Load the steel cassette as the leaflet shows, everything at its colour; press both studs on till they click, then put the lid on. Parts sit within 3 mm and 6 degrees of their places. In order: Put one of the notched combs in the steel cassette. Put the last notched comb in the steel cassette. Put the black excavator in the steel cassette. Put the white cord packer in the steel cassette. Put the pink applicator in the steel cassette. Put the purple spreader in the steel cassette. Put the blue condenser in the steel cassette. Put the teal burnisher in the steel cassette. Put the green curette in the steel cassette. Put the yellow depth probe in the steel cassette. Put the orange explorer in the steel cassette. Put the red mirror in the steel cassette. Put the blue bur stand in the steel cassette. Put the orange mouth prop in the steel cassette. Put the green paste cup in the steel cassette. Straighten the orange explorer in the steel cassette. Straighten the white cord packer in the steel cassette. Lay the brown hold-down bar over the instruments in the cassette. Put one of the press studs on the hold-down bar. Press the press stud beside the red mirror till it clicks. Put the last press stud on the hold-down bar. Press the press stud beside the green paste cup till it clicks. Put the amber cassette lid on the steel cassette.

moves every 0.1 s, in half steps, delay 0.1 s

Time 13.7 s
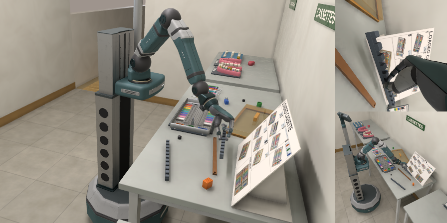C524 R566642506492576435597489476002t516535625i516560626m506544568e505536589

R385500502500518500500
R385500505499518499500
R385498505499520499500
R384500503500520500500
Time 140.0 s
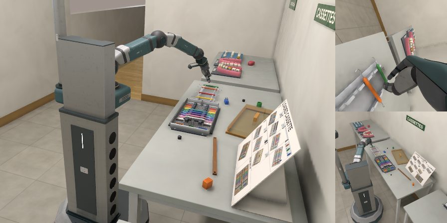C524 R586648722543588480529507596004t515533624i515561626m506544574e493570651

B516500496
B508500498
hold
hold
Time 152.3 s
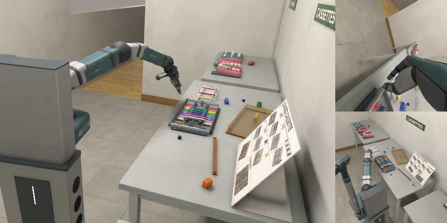C524 R531647654546588489510507599004t515533624i515560626m507543574e452574566

R501506504 B549498466
B557498462
R501500499 B560498461
B557498462
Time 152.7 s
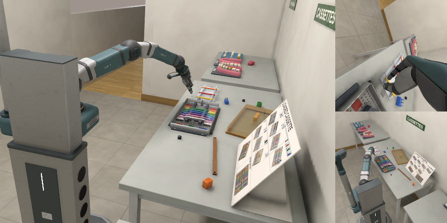C524 R551647661545588485520507598004t515533624i515560626m507543574e462574579

B550498466
B539499474
B525500484
R497496500
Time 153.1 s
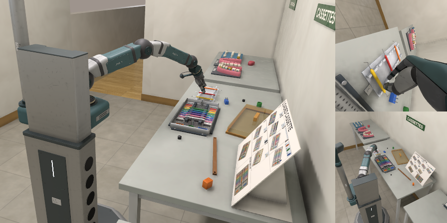C524 R570648666543588480529507595004t515533624i515560626m507543574e475574593

hold
hold
hold
hold
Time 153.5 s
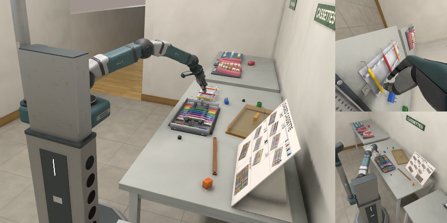C524 R570647666543588480529507595004t515533624i515560626m507543574e476574594

hold
R500512497
R501528496
R503542494
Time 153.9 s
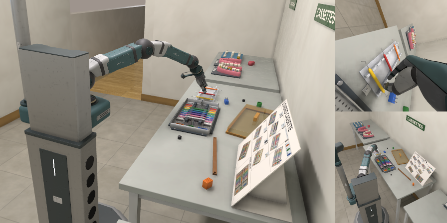C524 R570649665543588480529507595004t515533624i515560626m507543574e476574594

R501542496
R501536499
R500526500
R500514500
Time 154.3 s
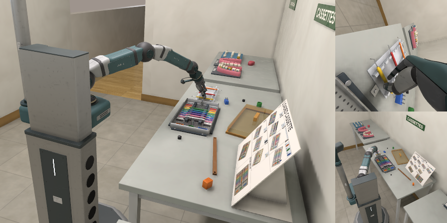C524 R571657665543588480530507595004t515533624i515560626m507543574e477578595

hold
hold
Rt500505500i501494500
hold
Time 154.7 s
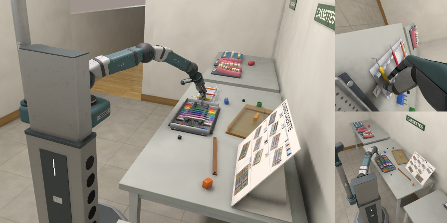C524 R571658665543588480530507595003t515533624i515560626m507543574e478579595

Ri501493500
Rt500502499i500496498
Rt501506498i501493497m500500498
Rt501508497i501491496m500500497
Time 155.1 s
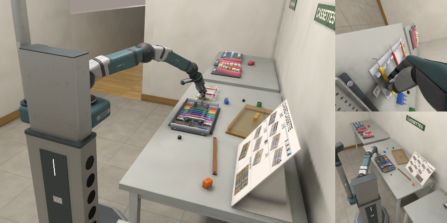C524 R571658665543588480530507595000t515535625i516556626m507543574e478579595

Ri501492497
Rt501509497m500500497
Rt501508498m500500497
Rm500500497
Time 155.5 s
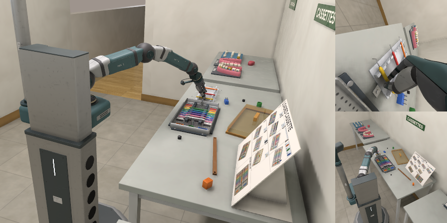C524 R571658665543588480530507595000t515536624i516556626m507543571e478579595

hold
R500498500m500500497
R500488500
R501474499
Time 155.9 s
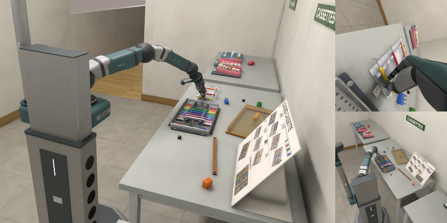C524 R571658665543588480530507595000t515536624i516556626m507543568e478579595

R506456494500502500500m500500497
R511448486
R524460473499504501500
R532478462499506501500m500501498
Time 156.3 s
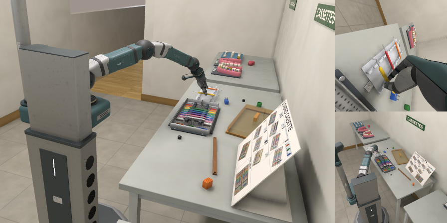C524 R572649663543588479531507595000t515536624i516556626m507544565e477575594

R532492465499506501500
R524496473
R513500484497502500500
hold
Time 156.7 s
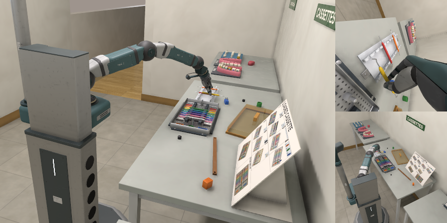C524 R578647656541588477534509594000t515536624i516556626m507545563e479575591

R501500499500500500500
hold
B499500500
B492500502
B478500504
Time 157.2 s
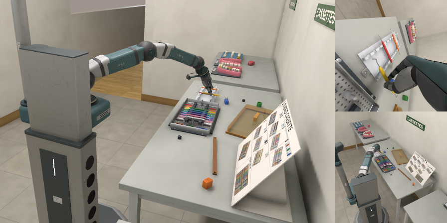C524 R578647656541588476534509594000t515536624i516556626m507545563e480576591

B462500509
B450499513
B443499515
B441499513
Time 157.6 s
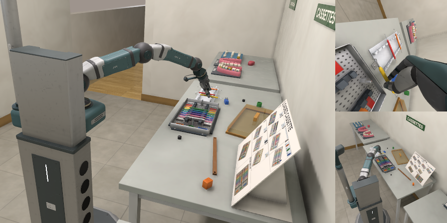C524 R572647645541588477533509594000t515536624i516556626m507545563e474576579

B444499512
B453499511
B466499507
B482499503
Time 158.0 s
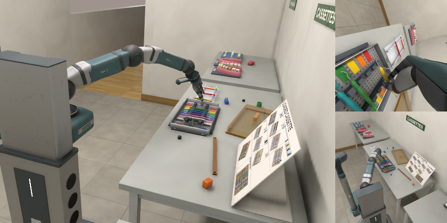C524 R560647629542588479530509595000t515536624i516556626m507545563e465576559

hold
hold
hold
hold
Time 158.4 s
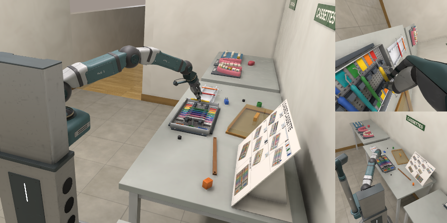C524 R558647627543588479529509595000t515536624i516556626m507545563e463576556

hold
hold
hold
R500502500 B500500500
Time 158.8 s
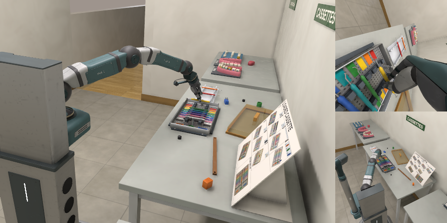C524 R558647626542588479529509595000t515536624i516556626m507545563e463576556

R500514497
R503530494
R503540494
R501540496
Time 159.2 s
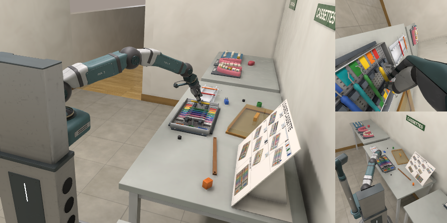C524 R558651625542588479529509595000t515536624i516556626m507545563e464577556

R500532497
R499526499
R500514500
hold
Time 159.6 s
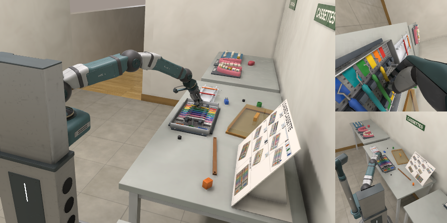C524 R558658625542588478529509595000t515536624i516556626m507545563e464580556

hold
R500500500
hold
R500496500
R499492499t501506498i501494498
Rt500502499i500498499
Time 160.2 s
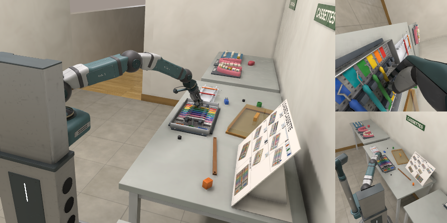C524 R558658625543588479529509595000t515536624i516556626m507545563e464580556

Rt500499500i500501500
Rt500497500i500503500
Rt500497500
hold
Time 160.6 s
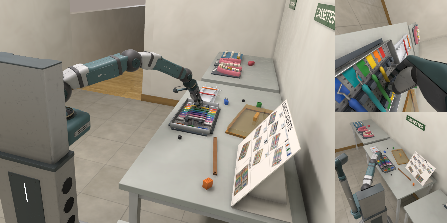C524 R558657625543588479529509595002t515535624i516558626m507545563e464580556

Rt500499500i499502500m500500502
R501500501m500499505
R501500504
R500498503m500499505
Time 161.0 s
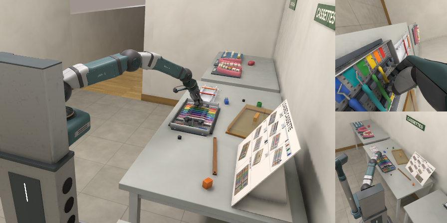C524 R558657625543588479529509595005t515533624i515560626m507544565e464580556

R501496501m499500505
R501492501m499500505
R501490501m499500504
R499480501
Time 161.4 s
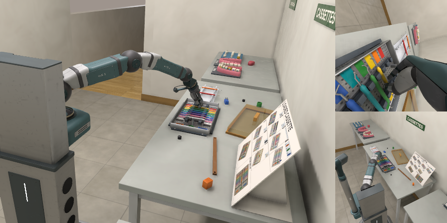C524 R559657625542588479529509595005t515532624i515561626m506543571e464581556

R499472501
R490462507m500500501
R480460517503498500500
R468468527501496499500
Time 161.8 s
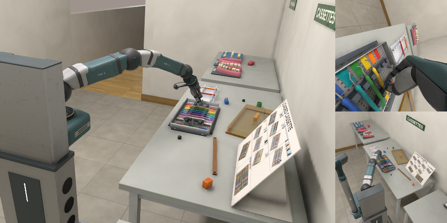C524 R558651626542588479529509595005t515532624i515561626m506543574e464577556

R459486533501494499500
R462498530500494500500
R472500523500496500500
R484500513
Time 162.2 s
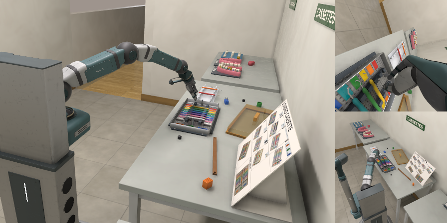C524 R551647632544588482525507596005t515532624i515561626m506543574e460572558

hold
R500500500500500500500
hold
hold
B505500500
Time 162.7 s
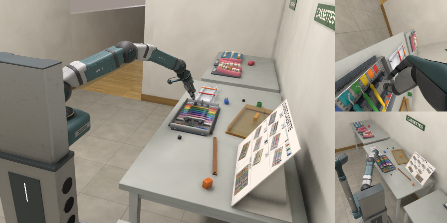C524 R549647634544588482524507597005t515532624i515561626m506543574e459571558

B514500499
B526500498
B536500497
B545500496
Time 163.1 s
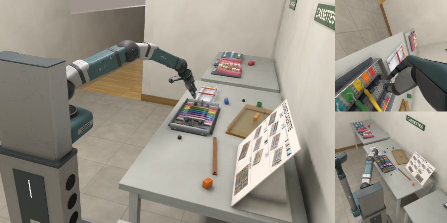C524 R552647640544588482525507597005t515532624i515561626m506543574e461571563

B553500495
B560500494
B565500494
B568500494
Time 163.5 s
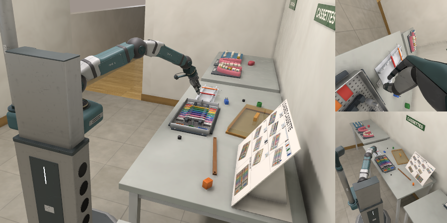C524 R561647659544588482526507596005t515532624i515561626m506543574e468571582

B570500493
B571499493
B570499493
B566500495
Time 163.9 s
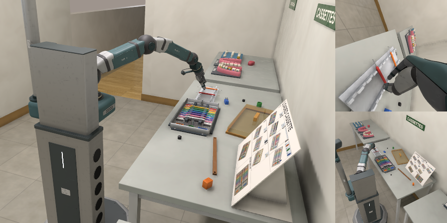C524 R573647684543588481528507596005t515532624i515561626m506543574e478571609

B560500496
B554500495
B546500495
B537500496
